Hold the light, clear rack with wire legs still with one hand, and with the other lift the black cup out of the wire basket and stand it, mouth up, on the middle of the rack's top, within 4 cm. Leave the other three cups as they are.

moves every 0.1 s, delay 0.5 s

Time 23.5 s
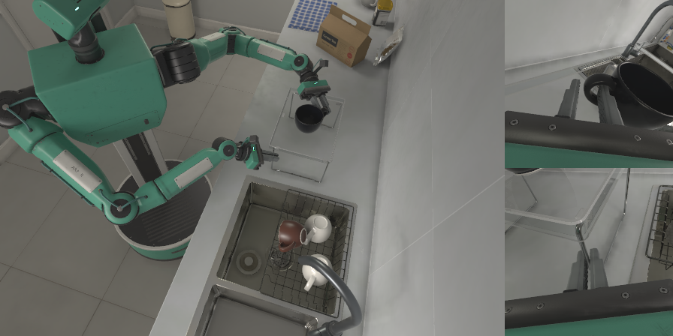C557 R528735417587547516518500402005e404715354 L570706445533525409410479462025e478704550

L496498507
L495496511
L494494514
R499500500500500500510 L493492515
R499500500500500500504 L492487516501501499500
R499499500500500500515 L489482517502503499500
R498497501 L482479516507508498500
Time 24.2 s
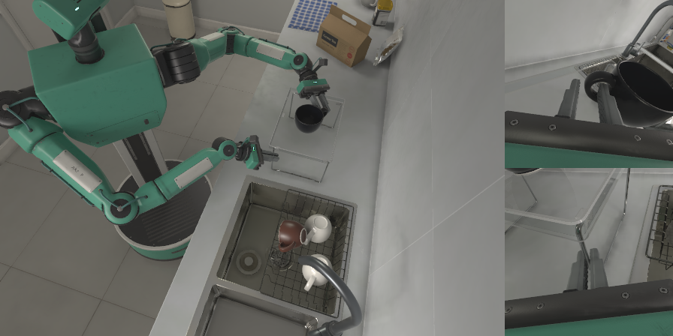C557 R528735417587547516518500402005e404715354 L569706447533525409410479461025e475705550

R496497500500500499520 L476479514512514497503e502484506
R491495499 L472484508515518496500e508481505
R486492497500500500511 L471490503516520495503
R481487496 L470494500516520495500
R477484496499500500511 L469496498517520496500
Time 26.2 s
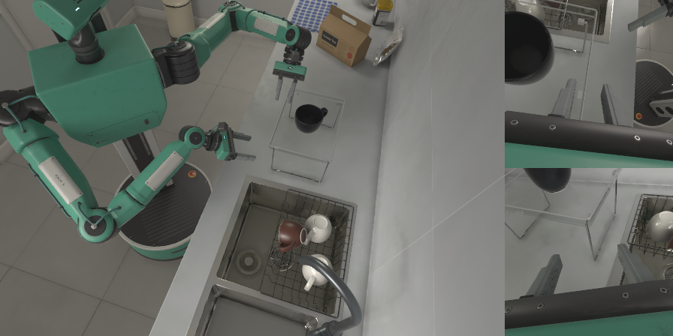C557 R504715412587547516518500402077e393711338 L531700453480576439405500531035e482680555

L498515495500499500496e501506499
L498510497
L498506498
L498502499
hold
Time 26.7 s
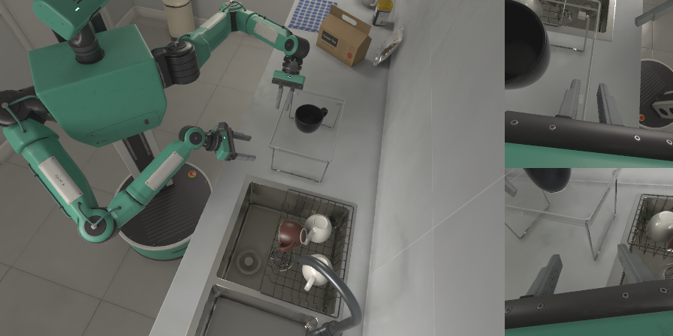C557 R504715412587547516518500402077e393711338 L531709450480577439405500531024e482680555

hold
L498499501500500500489
hold
hold
hold
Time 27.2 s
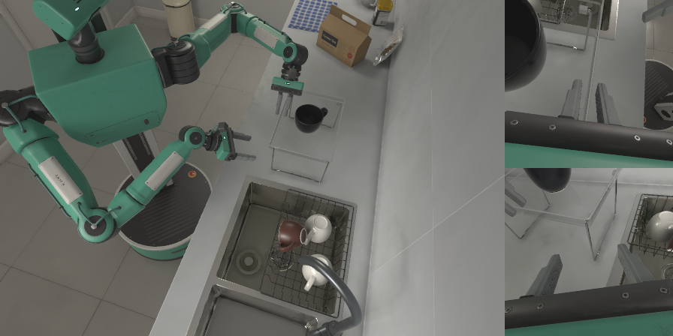C557 R504715412587547516518500402077e393711338 L530713449480577439405500530020e483681555

L499499500500500500492
hold
hold
hold
hold
hold
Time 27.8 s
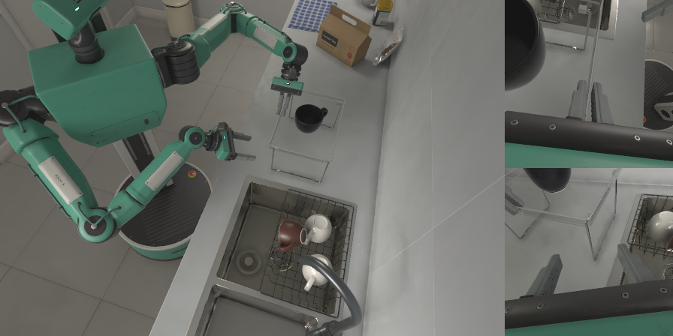C557 R504715412587547516518500402077e393711338 L530713449480577439405500530003e483681555

L502499499
L506499499500498499500
L510499498500497499500
L513499497500496500500
L518499496500495499500
L521499496500495499500
L525498495500494500500e514500494
L527498495499493500500e515501492
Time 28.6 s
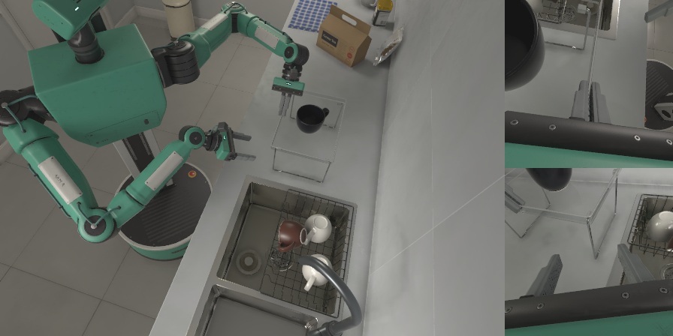C557 R504715412587547516518500402077e393711338 L532713448481577439404500530003e484681554

L528499494499493499500e515499492
L527499494500493499500e515497492
L528498494500493499500e516497491
L527498495500493499500e515497491
L525499495500493499500e513497492
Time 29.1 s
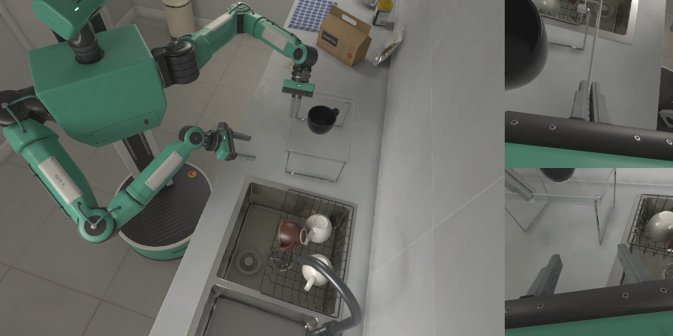C557 R504715412587547516518500402077e393711338 L545713445486577437402499521003e492680551

L522499496500494499500e512498492
L517498497500495499500
L514498497500496500500
L510498498
L507498499500498499500
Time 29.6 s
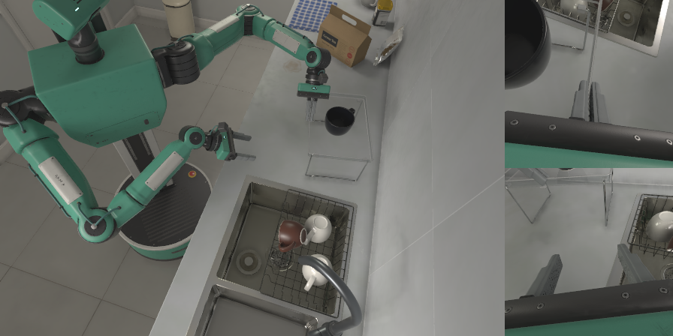C557 R504715412587547516518500402077e393711338 L558713442493577436401499510003e498678547

hold
hold
hold
hold
hold
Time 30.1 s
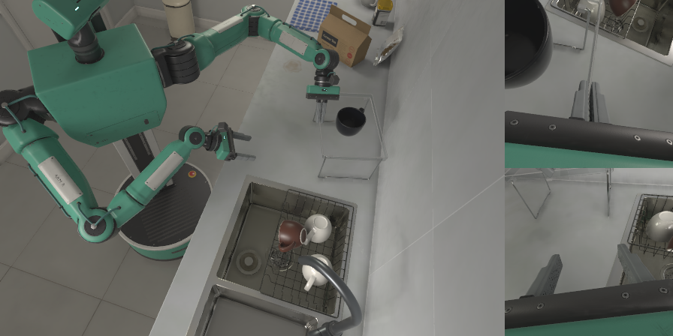C557 R504715412587547516518500402077e393711338 L567714440498577437400499503003e504677543

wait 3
L498497501499500500510
L498497501499500500509
hold
hold
L499499500499500500510
L498498501
L498493503500500500517
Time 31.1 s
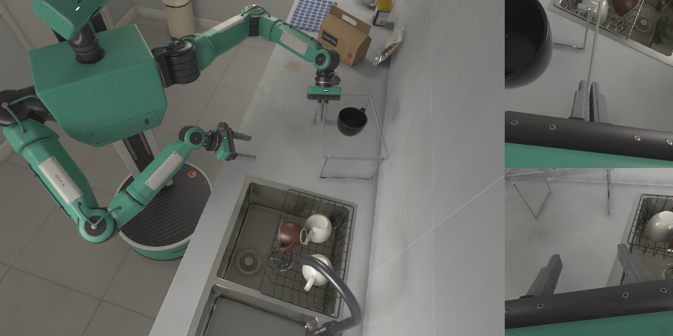C557 R504715412587547516518500402077e393711338 L567713440498577436400500503013e504677543

L499487504
L497480507500500500507
L493471511e495501504
L489462514500500500514e493502505
L485455517e492502505
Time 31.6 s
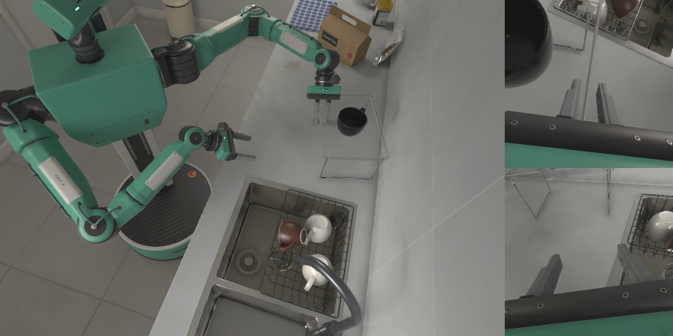C557 R504715412587547516518500402077e393711338 L567713441498576436400500503030e503677543

L484457516500500499509e493500504
L487466513
L491476508
L495489503
hold
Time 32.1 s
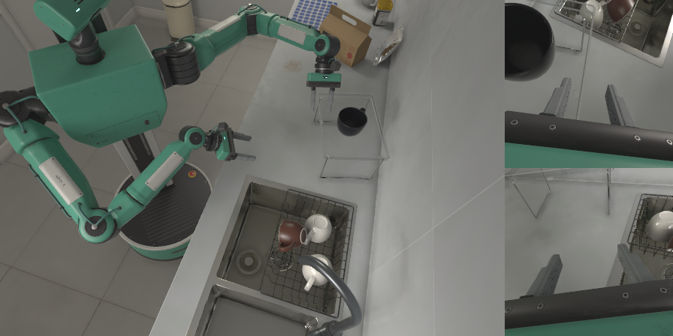C557 R504715412587547516518500402077e393711338 L565700445498577436400500503051e501677545

hold
hold
hold
L500499500
hold
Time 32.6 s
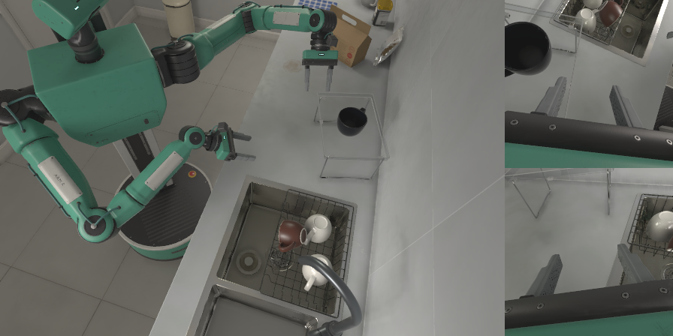C557 R504715412587547516518500402077e393711338 L559685451499577436400500502060e498677547

L499500500
hold
hold
hold
hold
hold
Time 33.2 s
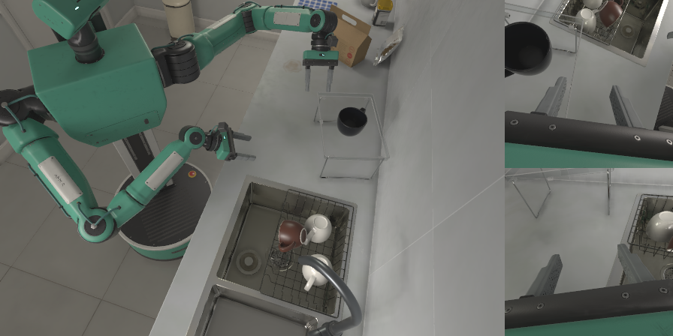C557 R504715412587547516518500402077e393710338 L560685451499577436400500502060e498677547

hold
hold
hold
hold
hold
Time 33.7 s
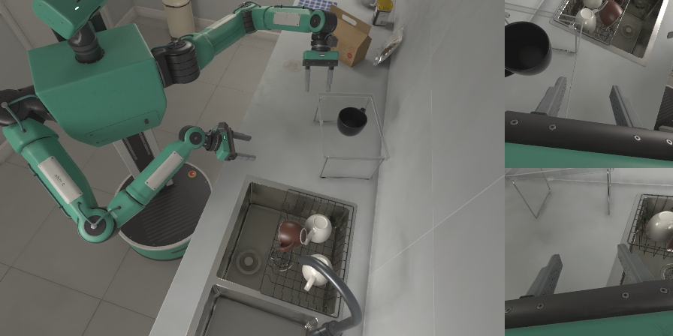C557 R504715412587547516518500402077e393710338 L560685451499577436400500503060e498677547

hold
hold
hold
hold
hold
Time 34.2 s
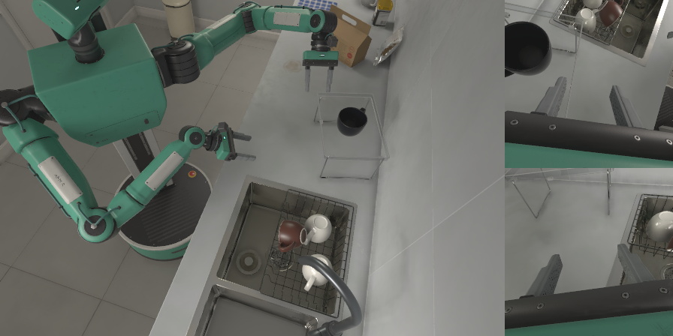C557 R504715412587547516518500402077e393710338 L560685451499577436400500503060e498677547

done
